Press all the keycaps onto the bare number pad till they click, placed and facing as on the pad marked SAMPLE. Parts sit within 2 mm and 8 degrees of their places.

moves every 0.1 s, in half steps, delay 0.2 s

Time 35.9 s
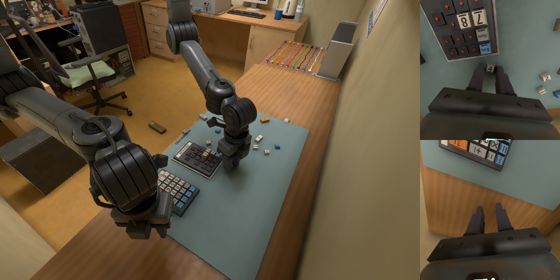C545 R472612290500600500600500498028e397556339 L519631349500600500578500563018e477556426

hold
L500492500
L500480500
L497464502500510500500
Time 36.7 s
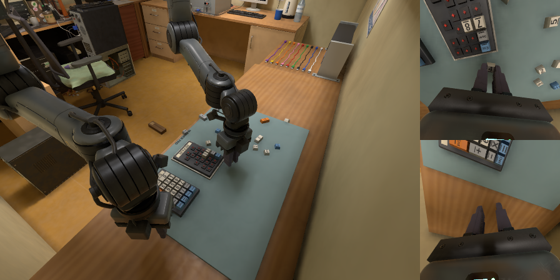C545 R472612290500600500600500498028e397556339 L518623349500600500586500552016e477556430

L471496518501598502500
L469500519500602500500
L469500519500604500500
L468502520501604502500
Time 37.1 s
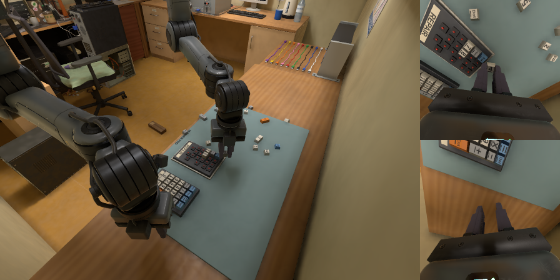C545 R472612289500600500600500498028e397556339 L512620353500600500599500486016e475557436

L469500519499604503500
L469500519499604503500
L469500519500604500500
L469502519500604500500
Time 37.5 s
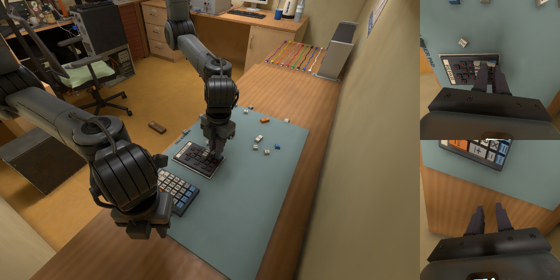C545 R472612290500600500600500498028e397556339 L504620358500600500550500413016e472557440

L470502521500602500500
L473500517500594500500
L476502515501580502500
L483506510501556502500
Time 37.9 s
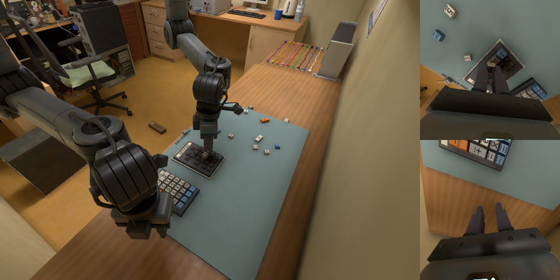C545 R472612290500600500600500498028e397556339 L498620362500600500484500401016e472557442

L490510506500532500500
L497508502500516500500
hold
hold
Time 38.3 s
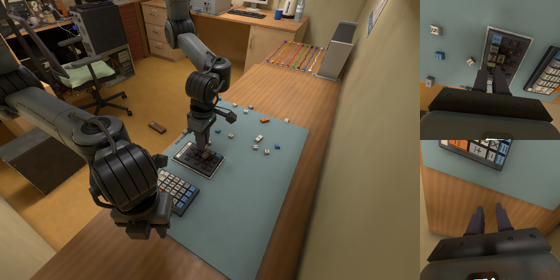C545 R472612290500600500600500498028e397556339 L495622364500600500448500415016e474557443

hold
hold
L500508500500500500490
L500514500
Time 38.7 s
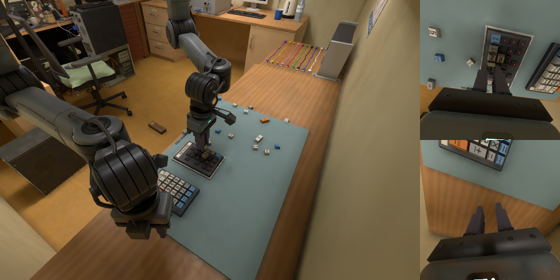C545 R472612290500600500600500498028e397556339 L495622364500600500448500415016e474557443

L501516502
L500516500500498500500
L500516500
L500516500
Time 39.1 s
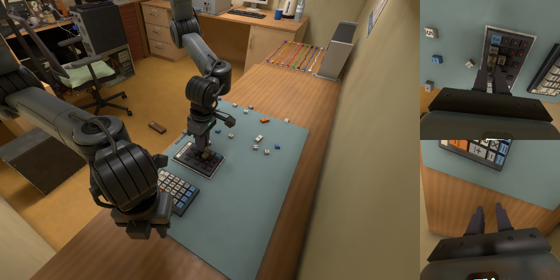C545 R472612290500600500600500498028e397556339 L495625364500600500448500414016e479557444

L500518500
L501522502
L501520502
hold
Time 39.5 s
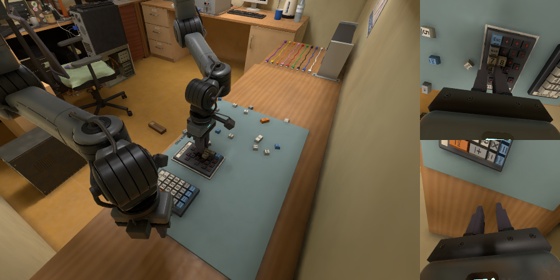C545 R472612290500600500600500498028e397556340 L494626364500600500448500414016e481556444

hold
L500508500
L500498500500500500510
L500496500500500500506
hold
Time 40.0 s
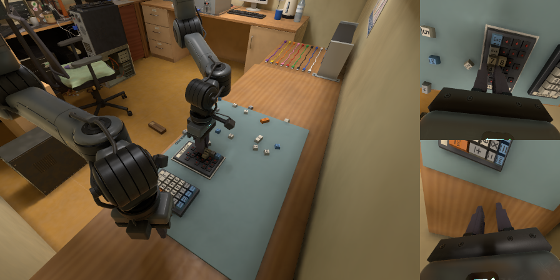C545 R472612289500600500600500498028e397556339 L494626364500600500448500414016e480557444

hold
hold
hold
L500498500
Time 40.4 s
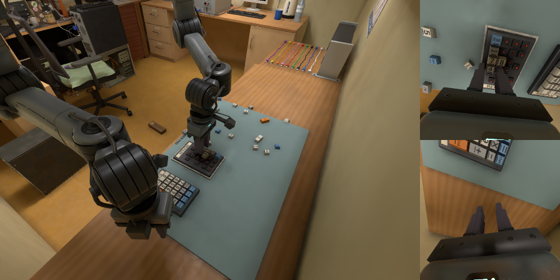C545 R472612290500600500600500498028e397556339 L495626364500600500449500414022e480557444

L500490500
L501480502
L501478513
L507480531500496500506
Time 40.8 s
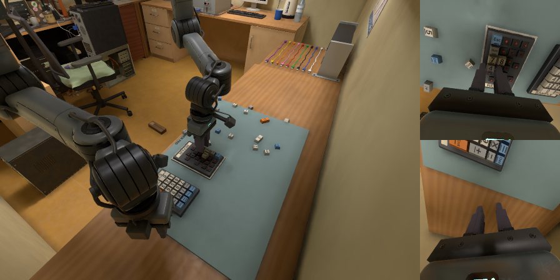C545 R472612289500600500600500498028e397556339 L495623364500600500449500414022e476557443

L514486562500490500500
L520492589500486500500
L525498614502484499500
L530500625502482499500
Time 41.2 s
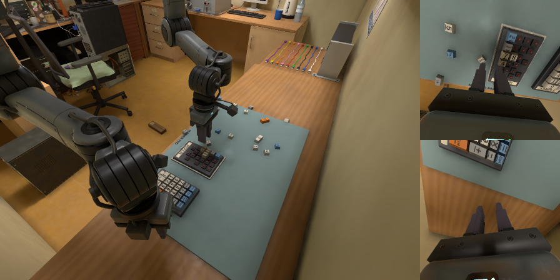C545 R472612290500600500600500498028e397556339 L498620379500600499456499410028e467556451

L530500629500480500500e451474580
L529500630500480500500e452470574
L529502630500480500500e460468565
L532500628502480499500e468468559
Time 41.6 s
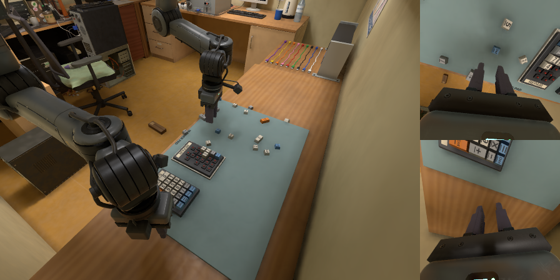C545 R471612290500600500600500498028e397556339 L504620408500600500470500405028e456551468

L530500629502480499500e477466559
L529502628500480500500e485464559
L527512617500482500500e491462557
L523520599500486500500e495466550
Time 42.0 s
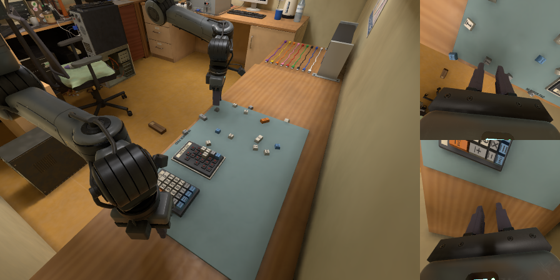C545 R472612290500600500600500498028e397556339 L511621436500600500484500401028e450543481

L516522568500490500500
L509518541502494499500
L504510518
hold
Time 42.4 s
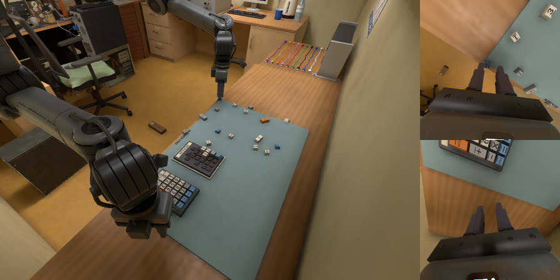C545 R472612290500600500600500498028e397556339 L514624449500600500491500400028e450538489

hold
hold
L501510497
L502520496
L502526496
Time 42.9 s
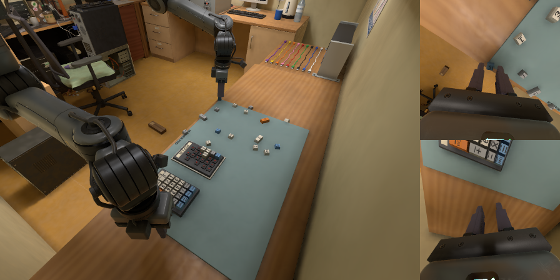C545 R472612290500600500600500498028e396556339 L514626450500600500491500400028e450538490

L502524499
L500516500
L500508500500500500482
hold
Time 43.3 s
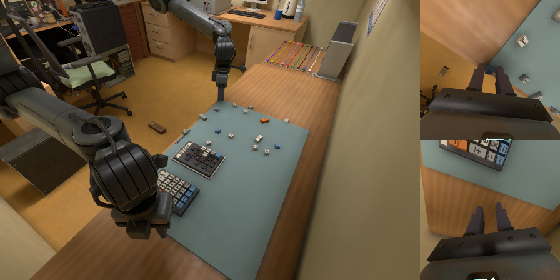C545 R472612290500600500600500498028e396556339 L514630449500600500491500400028e451538490

hold
hold
hold
hold
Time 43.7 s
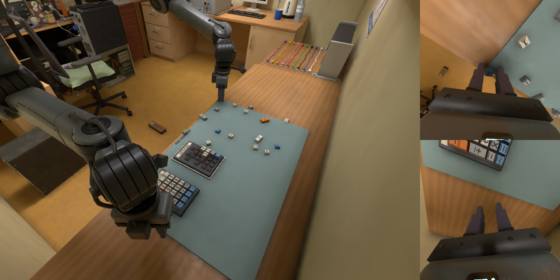C545 R472612290500600500600500498028e396556339 L514631449500600500491500400019e452538490

hold
L500492500e494502494
L500480500500498500500e489502490
L498466492500490500500e486510481
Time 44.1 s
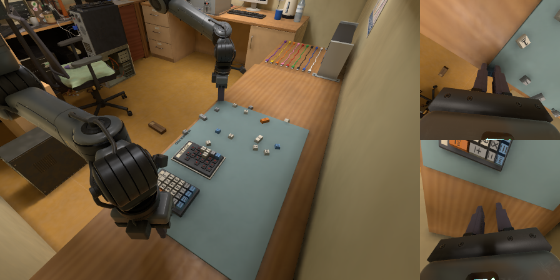C545 R472612290500600500600500498028e397556339 L514630449500600500491500400016e451538490

L497454480500476500500e483522461
L497460462500454500500e477536432
L496474444500432500500e472544402
L493488427500414500500e465540385
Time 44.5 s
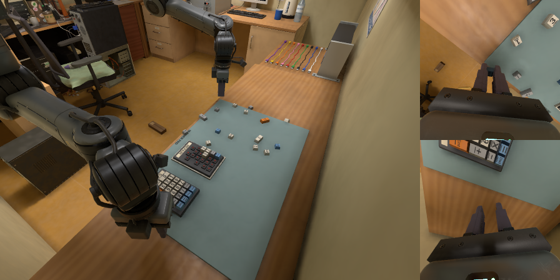C545 R472612290500600500600500498028e396556339 L514621444500600500518500402016e447542481

L491498421500404500500
L492500418500400500500
L493498420500400500500
L492498418500398500500
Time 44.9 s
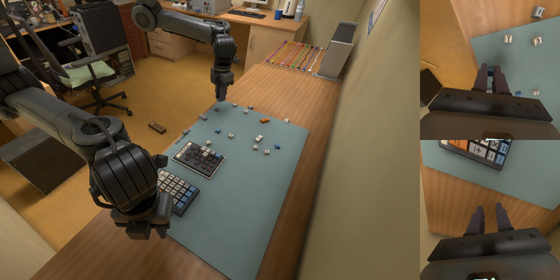C545 R471612289500600500600500498028e396556339 L512620426500600500579500439016e439548461

L490500419500400500500
L491500421499400498500
L493502420499398498500
L492502418500398500500
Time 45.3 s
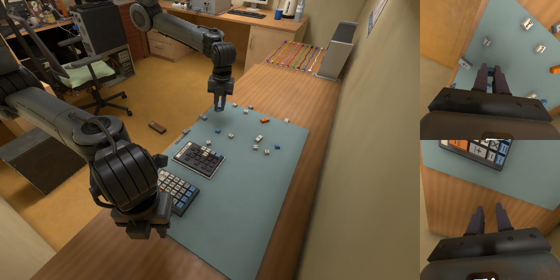C545 R472612290500600500600500498028e396556339 L511620410500600500600500501016e443548464

L492500415500398500500
L492500418500398500500
L493498420499398498500
L492498418499398498500
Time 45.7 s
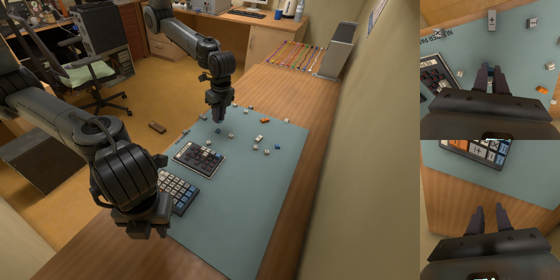C545 R472612290500600500600500498028e396556339 L509620390500600500564500577016e454552463

L492500418500398500500
L492500418500398500500
L492500418500398500500
L492500418500400500500
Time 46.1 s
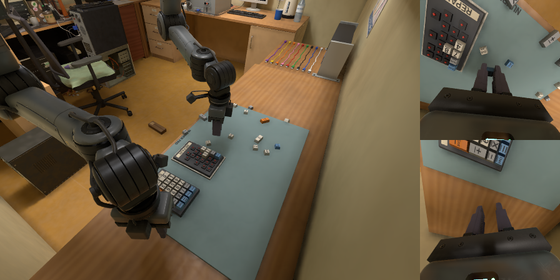C545 R472612290500600500600500498028e396556339 L507620372500600501491499600016e466556454

L492500418499402498500
L493500427499410498500
L493500439500422500500
L494506457500444500500
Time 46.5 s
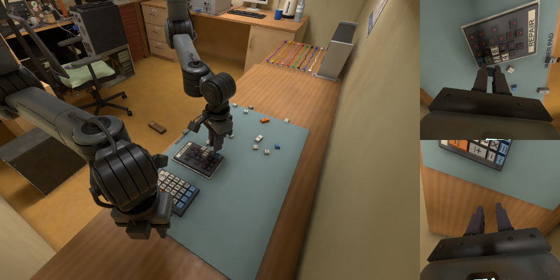C545 R472612289500600500600500498028e396556339 L505620355500600500428500569016e473557437

L498510473500466500500
L498508489
hold
L501500502499500498500
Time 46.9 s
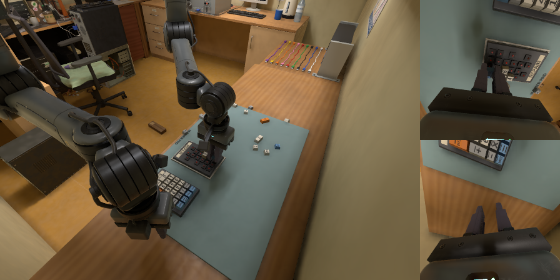C545 R472612289500600500600500498028e396556339 L505622350500600500415499552016e473556429

hold
L500500500500500500500
L500500500
hold
hold
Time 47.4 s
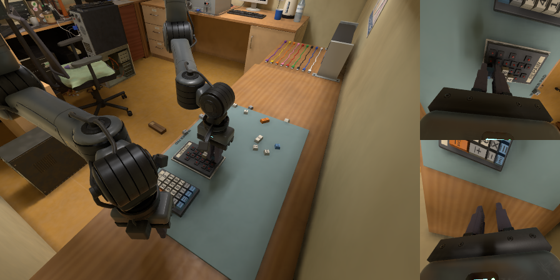C545 R472612290500600500600500498028e397556339 L505622350500600500414500552016e473556429

hold
L500508500500500500490
L500516500
L498516501
L500514500
L502516499
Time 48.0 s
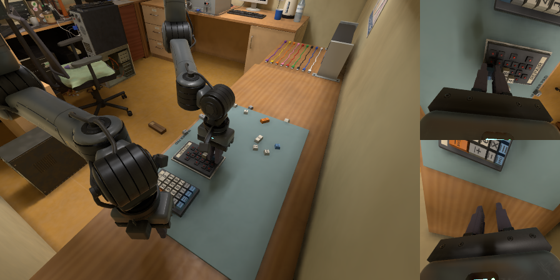C545 R472612290500600500600500498028e397556339 L505624350500600500414500552016e471556428

L500518500
L500518500
L500522500
hold
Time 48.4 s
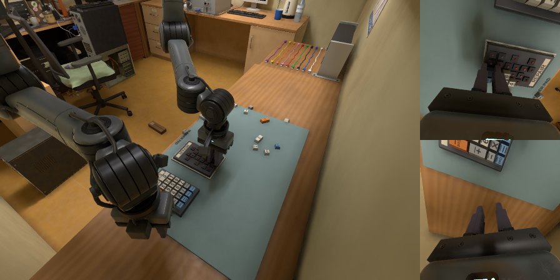C545 R472612290500600500600500498028e397556339 L505626350500600500414500552017e470556427

L500522500
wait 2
L500510500
L500500500497500499510
L500498500498500501506
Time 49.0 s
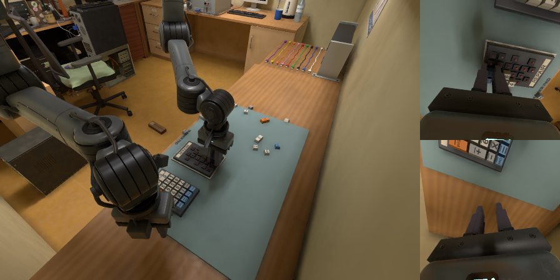C545 R472612290500600500600500498028e397556339 L505626350500600501414500552016e470556427

hold
hold
L500498500
hold
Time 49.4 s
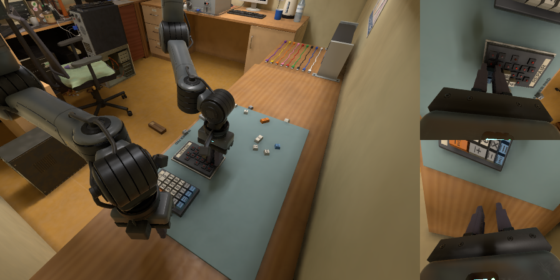C545 R472612289500600500600500498028e396556339 L505626350500600500414500552026e470556427

L500498500
L500488500
L503480501
L515478505500508500500
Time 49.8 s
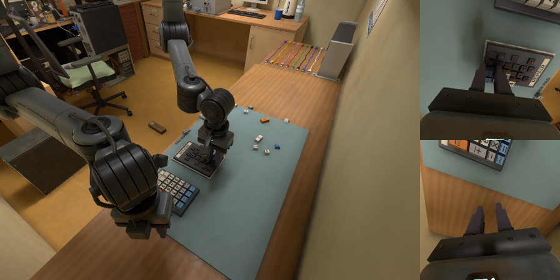C545 R471612290500600500600500498028e396556339 L505625350500600500414500552022e470556428

L532480511500518500506
L561486523500534500500
L589492534500550500500
L612498544500562500500
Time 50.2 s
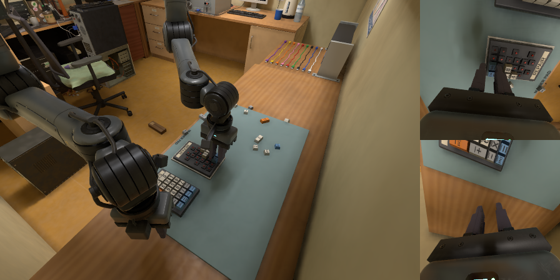C545 R471612289500600500600500498028e397556339 L512621353500600500423500564028e474557430

L626500549500570500500
L632500550500574500500
L631502549500574500500
L618510543500568500500
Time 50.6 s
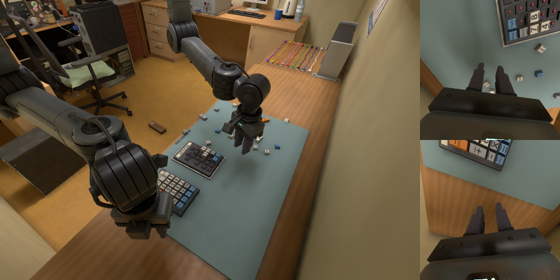C545 R471612290500600500600500498028e397556339 L539620363500600500464500593028e480556430

L600520537499558498500
L571522527499540498500
L541518517500524500500
L519510507500512500500
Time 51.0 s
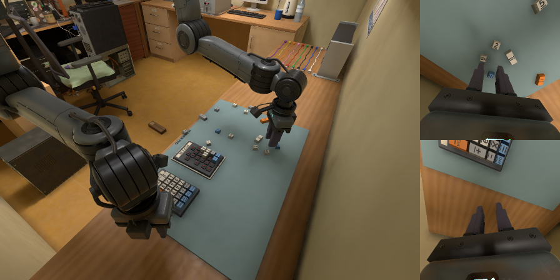C545 R472612290500600500600500498028e397556339 L559623371500600500504500600028e490554426

L506504501
hold
hold
hold
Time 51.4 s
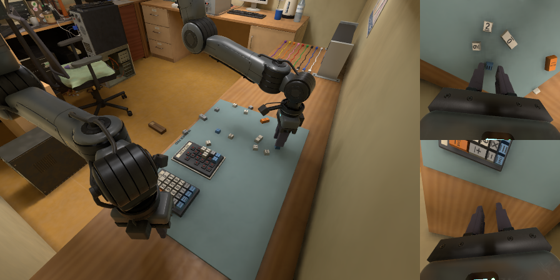C545 R472612290500600500600500498028e397556339 L563625372500600500512500599028e491554425

L497510499
L497520499500502500500
L497524499
L499522498
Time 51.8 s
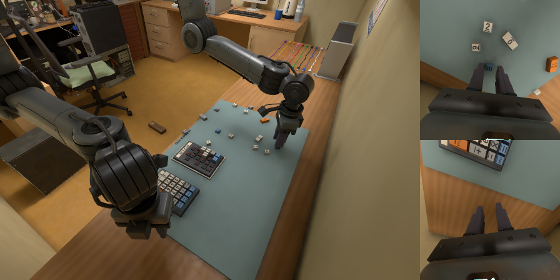C545 R472612290500600500600500498028e397556339 L563628372500600500513500599028e492554425

L499516498
L500508500500500500482
hold
hold
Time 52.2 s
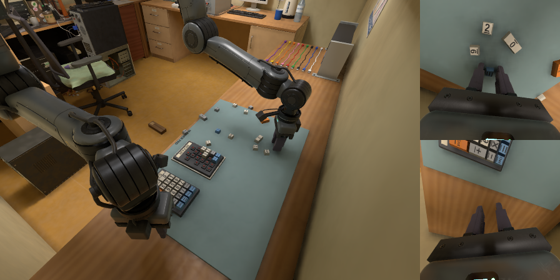C545 R472612290500600500600500498028e396556339 L562631372500600500513500599028e492553425

hold
hold
hold
hold
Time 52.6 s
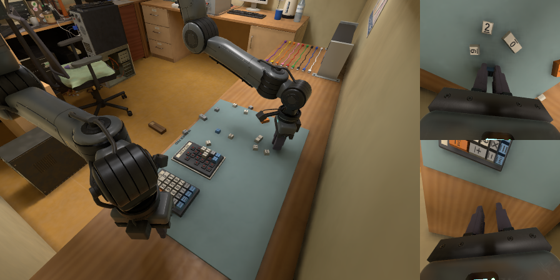C545 R472612290500600500600500498028e397556339 L563631372500600500513500599016e492553425

L500492500
L497480499
L488464496500494500500
L474456488500486500500
L449462478500472500500
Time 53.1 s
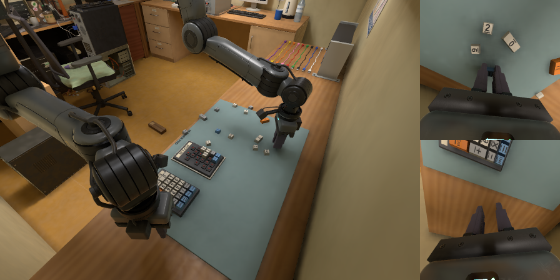C545 R472612290500600500600500498028e397556339 L561625372500600500509500600016e491554426

L426474468500460500500
L405488460500450500500
L395496455500442500500
L391500452501440502500
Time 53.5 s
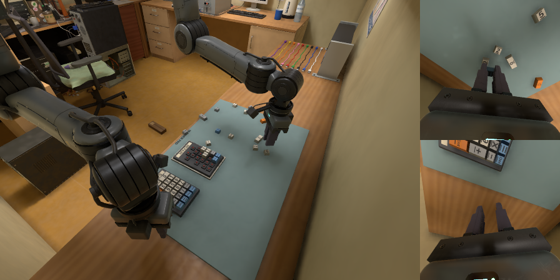C545 R472612290500600500600500498028e397556339 L546620365500600500482501598016e482556428

L392502454501440502500
L392500454500440500500
L393500456500442500500
L404502458500446500500
